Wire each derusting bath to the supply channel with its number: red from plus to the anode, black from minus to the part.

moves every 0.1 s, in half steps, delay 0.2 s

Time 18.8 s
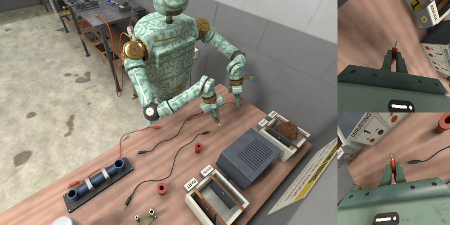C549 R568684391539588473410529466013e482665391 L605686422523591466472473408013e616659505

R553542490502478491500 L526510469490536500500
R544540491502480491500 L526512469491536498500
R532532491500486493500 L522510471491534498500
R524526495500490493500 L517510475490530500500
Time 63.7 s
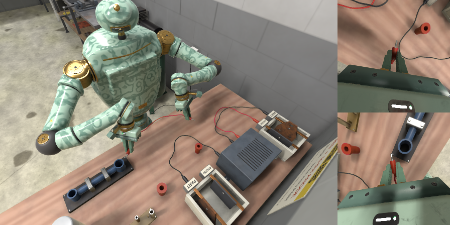C549 R459682347500594466404510527013e396641333 L532685397526593476453491412013e566649460

R603500543502468491500 L560502458496514502500
R603500540502466491500e575530527 L551506446496516502500
R597500531500464490500e561534529 L545514441494516501500
R589500518500462490500 L544526445494516501500
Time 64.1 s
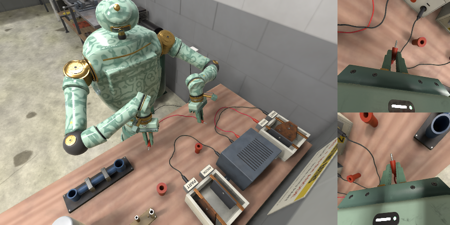C549 R485682357514594468401515500013e421648337 L548685389520593469441487420013e565656468

R584502486500464490500 L542536451493518502500
R579506452500466490500 L539540455495520504500
R575514431499468492500 L535542461495518504500
R570520425499468492500 L527538471495514504500
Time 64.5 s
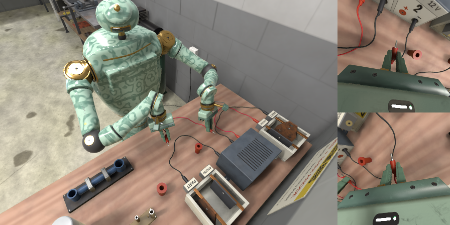C549 R504682358527593474406520474013e428657344 L559692378514592464432483429013e562661466

R570524435499468492500 L521532479494512501500
R568526454499470492500 L515524484497510500500
R560524470499476492500 L511518488
R545518481498484493500 L506512492499504502500
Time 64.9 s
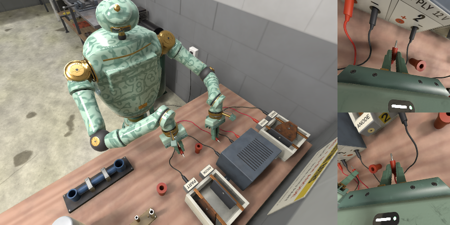C549 R518685346536591481414524455013e431660348 L565699373509591460426480436013e560663465

R531512486498490496500 L504508495
R518508489500494497500 L502506497497502500500
R510506493500496497500 L502504497
R507504498 L504502498
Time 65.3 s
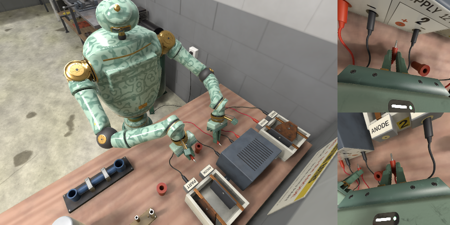C549 R529689341541590485422526443013e437660351 L567702371507591459424478439013e559664464

R503502500500498500500 L501500498
hold
R498498499
hold
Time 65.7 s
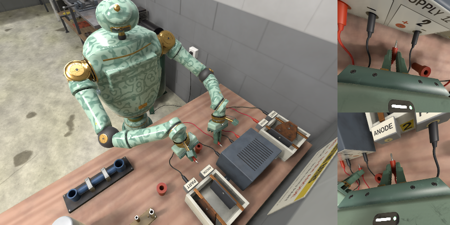C549 R531690341542590486424527441013e438660351 L567703370507591458424478439013e559664464

hold
hold
R507502490 L507498490500502500500
R515504481 L515498481
R515502476498502499500 L519498475
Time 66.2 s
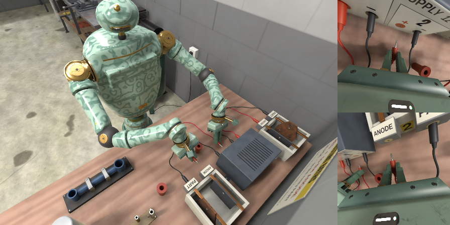C549 R532691340542590486424527441013e438660351 L568703370507591458423478440013e559664463

R514502478 L518498476503500500500
R512500484 L513496482
R511498488 L508498486
R510498487 L508498489498500499500
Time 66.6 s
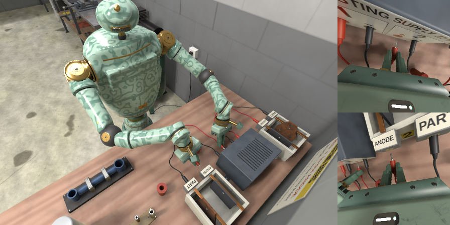C549 R535691335543589486423527442013e441658352 L572703365506591460423479440013e558662458

R508498489 L508498489
R510498487 L510498487
R509500484 L512498484
R507498488 L516498479497498498500
